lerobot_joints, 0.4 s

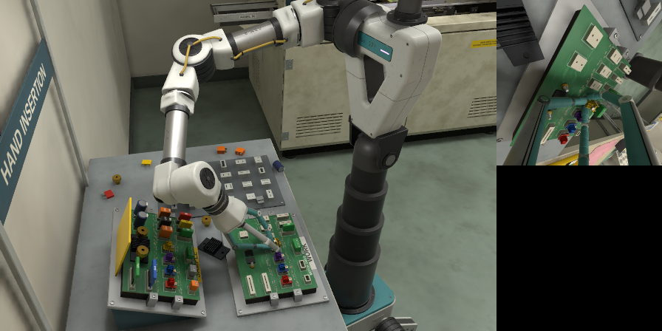R joints 82 15 -113 76 -58 73 65, 376 76 27, -53 16 -84, -81 20 55, 27, tips 0 11 191, 11 16 198, -15 24 203. Torso joints 435. Base. Camera 757 748 892, -35 -71 -61, -89 45 -1
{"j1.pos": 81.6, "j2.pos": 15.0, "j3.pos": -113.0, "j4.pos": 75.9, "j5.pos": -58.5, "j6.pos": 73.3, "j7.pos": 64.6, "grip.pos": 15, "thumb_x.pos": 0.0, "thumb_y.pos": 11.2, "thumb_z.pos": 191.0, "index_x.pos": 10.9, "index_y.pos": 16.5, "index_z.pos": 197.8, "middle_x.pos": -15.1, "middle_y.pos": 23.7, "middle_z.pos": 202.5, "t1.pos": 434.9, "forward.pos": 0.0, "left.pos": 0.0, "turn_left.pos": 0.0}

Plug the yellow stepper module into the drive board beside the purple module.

{"j1.pos": 83.2, "j2.pos": 15.4, "j3.pos": -112.8, "j4.pos": 79.3, "j5.pos": -59.1, "j6.pos": 72.5, "j7.pos": 67.5, "grip.pos": 10, "thumb_x.pos": 0.0, "thumb_y.pos": 19.2, "thumb_z.pos": 188.8, "index_x.pos": 10.9, "index_y.pos": -7.8, "index_z.pos": 201.5, "middle_x.pos": -8.1, "middle_y.pos": 12.5, "middle_z.pos": 200.7, "t1.pos": 434.2, "forward.pos": -0.3, "left.pos": 0.1, "turn_left.pos": 0.0}
